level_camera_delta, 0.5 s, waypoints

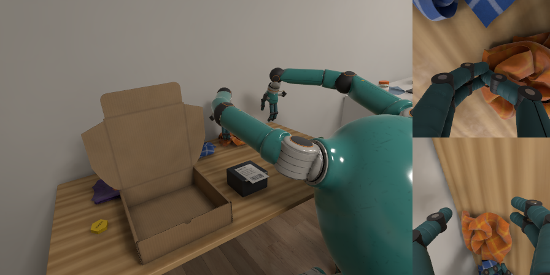R 301 416 1251, -12 93 36, 28 38 -88, 80, tips 0 -49 146, 12 48 147, -12 48 147. L 66 503 1157, 0 100 0, 13 0 99, 0, tips 0 8 143, 12 2 144, -12 -1 145. Base. Camera 1362, -3 39 92, 100 9 0

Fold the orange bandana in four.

R514496494496498502500t500500500i500500500m500500500 L506486496501499500501t500478487i500515491m500519489
